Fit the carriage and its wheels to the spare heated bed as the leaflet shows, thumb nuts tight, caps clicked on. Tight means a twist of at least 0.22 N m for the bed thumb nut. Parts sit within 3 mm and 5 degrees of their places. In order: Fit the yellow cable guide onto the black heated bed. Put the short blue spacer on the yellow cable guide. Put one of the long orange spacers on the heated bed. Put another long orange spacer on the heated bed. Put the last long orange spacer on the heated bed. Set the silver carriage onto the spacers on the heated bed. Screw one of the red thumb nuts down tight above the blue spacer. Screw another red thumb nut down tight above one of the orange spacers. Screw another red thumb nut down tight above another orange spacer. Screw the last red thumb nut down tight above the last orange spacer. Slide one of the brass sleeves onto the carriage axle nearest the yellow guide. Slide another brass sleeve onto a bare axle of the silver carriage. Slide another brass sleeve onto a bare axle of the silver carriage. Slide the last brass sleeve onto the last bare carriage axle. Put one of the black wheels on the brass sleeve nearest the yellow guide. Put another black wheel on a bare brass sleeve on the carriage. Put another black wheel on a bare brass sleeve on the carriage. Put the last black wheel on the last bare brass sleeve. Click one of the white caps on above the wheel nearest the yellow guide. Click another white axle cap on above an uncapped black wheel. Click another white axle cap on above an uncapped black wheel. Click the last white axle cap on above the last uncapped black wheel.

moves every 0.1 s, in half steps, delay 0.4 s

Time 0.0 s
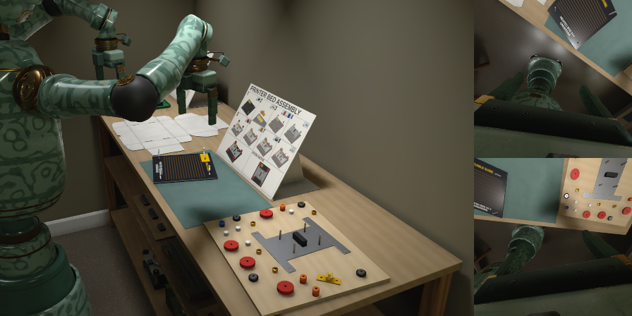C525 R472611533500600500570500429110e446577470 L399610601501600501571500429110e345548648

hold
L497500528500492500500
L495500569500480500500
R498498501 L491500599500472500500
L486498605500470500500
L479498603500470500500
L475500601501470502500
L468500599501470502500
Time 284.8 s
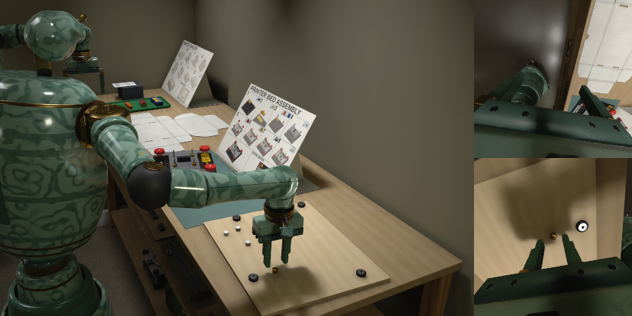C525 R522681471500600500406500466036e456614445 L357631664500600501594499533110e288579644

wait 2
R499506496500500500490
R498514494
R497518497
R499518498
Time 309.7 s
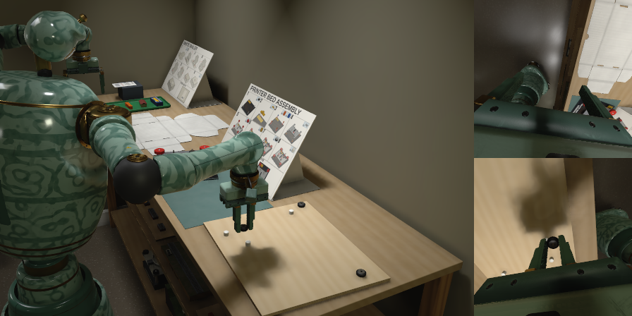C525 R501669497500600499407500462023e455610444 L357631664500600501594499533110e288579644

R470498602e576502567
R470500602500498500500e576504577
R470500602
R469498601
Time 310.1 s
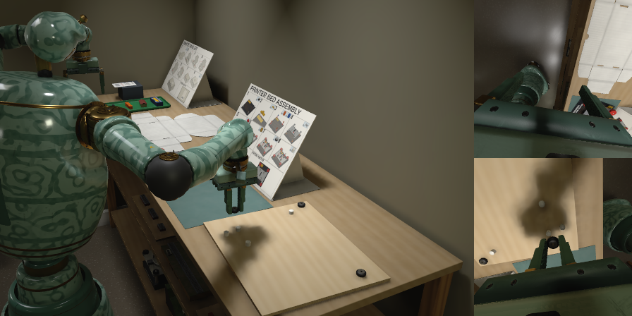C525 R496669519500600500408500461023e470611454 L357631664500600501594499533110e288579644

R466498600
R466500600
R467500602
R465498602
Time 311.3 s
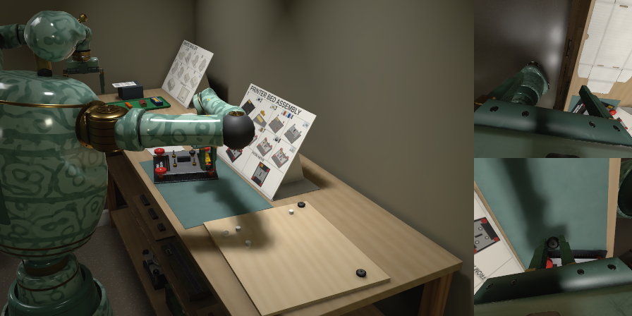C525 R474670585500600499408499460023e497609521 L357631664500600501594500533110e288579644

R473512564
R482518541
R492512519
R499504506
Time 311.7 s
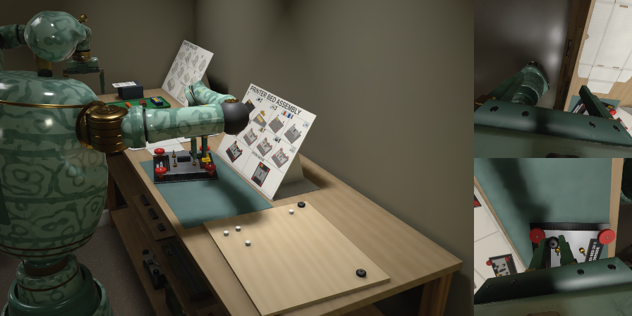C525 R465670606500600499408499460023e492609542 L357631664500600501594500533110e288580644

R500500500502498499500
hold
hold
hold
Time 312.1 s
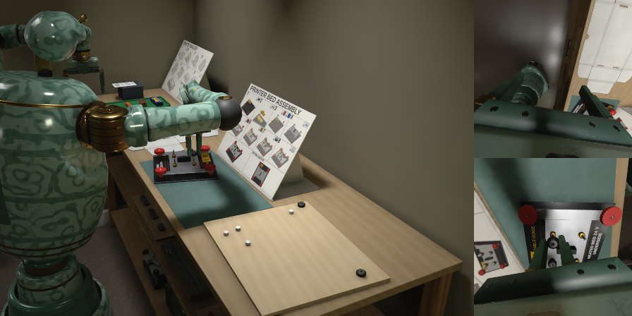C525 R462672614500600500408500460023e490611548 L357631664500600501594500533110e288580644

hold
R499506498
R499512498
R500512500
R500508500
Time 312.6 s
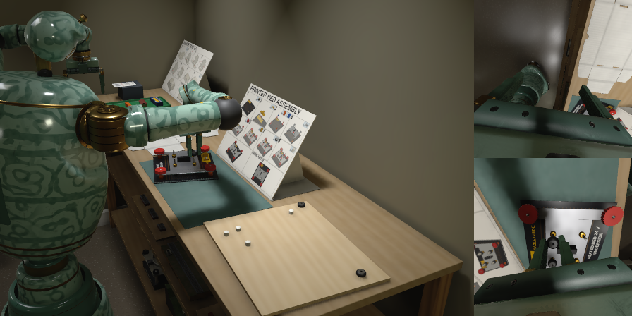C525 R462673614500600500409500459023e490611547 L357631664500600501594499534110e288580644

R499508498
R499510498
hold
R500502500
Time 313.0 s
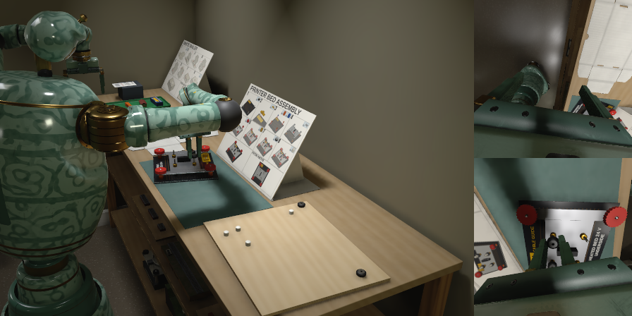C525 R462675614500600500409500459023e490612548 L357631664500600501594499533110e288580644

hold
hold
R499508498
R499518498
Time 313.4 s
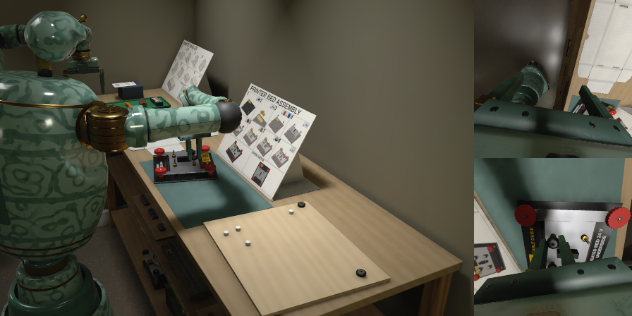C525 R462677614500600500409500459023e490613548 L357631664500600501594499533110e288580644

R502518499
R502510499
R500504500
hold
hold
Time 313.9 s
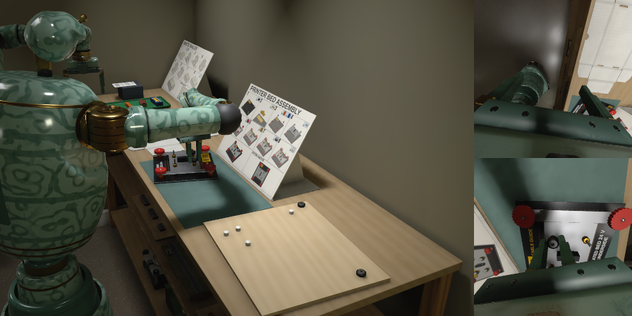C525 R462680614500600500409500459023e490615548 L357631664500600501594499533110e288580644

R500502500500500500513
hold
hold
hold
hold
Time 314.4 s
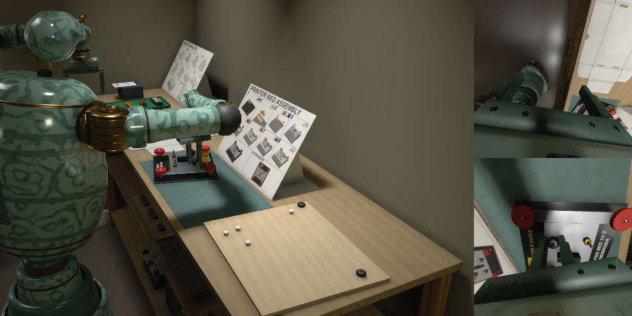C525 R462680614500600500409500459028e490615548 L357631664500600501594499533110e288580644

hold
R502474496
R508450488500500500510
R529454460
R555474431
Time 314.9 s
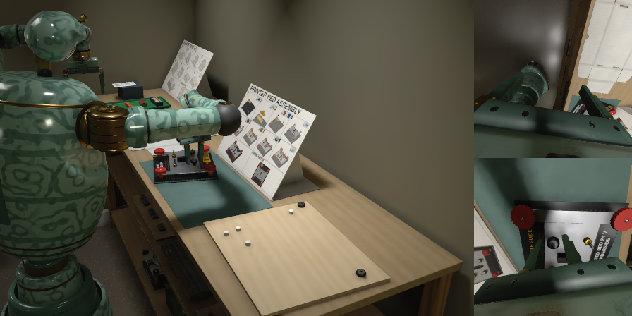C525 R462680614500600500409500459036e490615548 L357631664500600501594499533110e288580644

R569490414
R572496412
R571498413
R570500411
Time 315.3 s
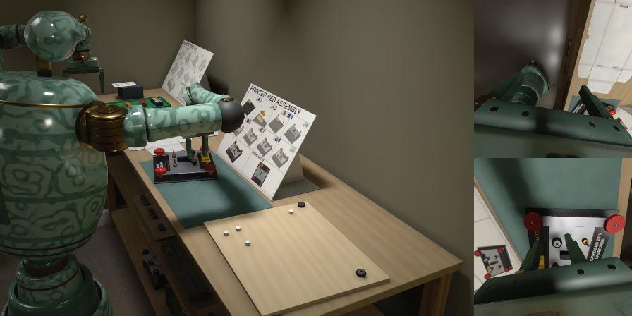C525 R468672606500600500409501459046e494610538 L357631664500600501594499533110e288580644

R571500410
R572500412
R571500413
R571500413
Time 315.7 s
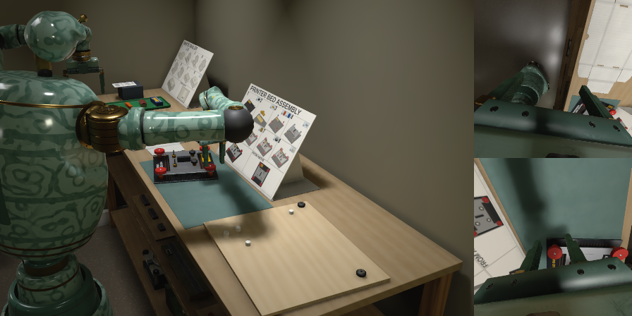C525 R484672587500600501409500459046e498610516 L357631664500600501594499534110e288580644

R571500413
R571500413
R571500413500502500500
R571500413
